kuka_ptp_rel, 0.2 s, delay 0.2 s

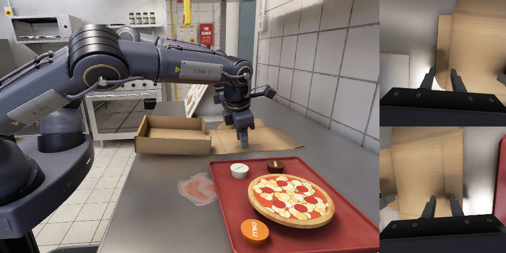R joints -6 66 22 43 -31 65 21, 695 -30 904, 20 26 -94, 6 -97 -25, 31. L joints -14 61 -13 45 -11 65 11, 695 136 915, 21 0 -98, 0 -100 1, 37. Torso joints 470. Base. Camera 511 -633 1170, 4 94 -33, 100 -5 -4

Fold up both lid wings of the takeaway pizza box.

R: PTP_REL {A1 -0.03, A2 0.05, A3 0.00, A4 -0.10, A5 0.00, A6 0.06, A7 -0.01}
R: GRIP(29.5)
L: PTP_REL {A1 1.42, A2 -0.16, A3 2.16, A4 0.19, A5 2.16, A6 -0.52, A7 -1.53}
L: GRIP(30.1)
